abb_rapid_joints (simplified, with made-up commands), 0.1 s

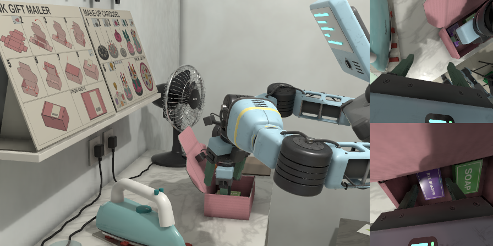R joints 134 12 -109 82 101 -75 67, 558 -33 25, 0 0 -100, 0 -100 0, 70. L joints 130 41 -81 106 92 -82 21, 548 129 156, 21 -26 -94, -71 -70 3, 85. Torso joints 279. Base. Camera 388 1389 558, 20 -96 -20, -98 -21 1
T_ROB_R: MoveAbsJ [133.9,12.3,-108.5,82.0,101.3,-75.1,67.0], v10, fine, tool0;
T_ROB_R: g_MoveTo 69.5;
T_ROB_L: MoveAbsJ [130.1,40.8,-81.4,106.1,92.0,-81.5,20.9], v10, fine, tool0;
T_ROB_L: g_MoveTo 85.1;
Set_torso [279.3];
Set_base [0.0,0.0,0.0];

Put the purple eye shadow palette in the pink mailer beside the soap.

T_ROB_R: MoveAbsJ [138.0,13.4,-106.2,82.4,104.7,-79.3,65.9], v300, fine, tool0;
T_ROB_R: g_MoveTo 77.2;
T_ROB_L: MoveAbsJ [129.6,40.8,-81.7,106.2,91.6,-81.1,20.9], v20, fine, tool0;
Set_torso [283.1];
Set_base [0.1,-0.1,0.0];
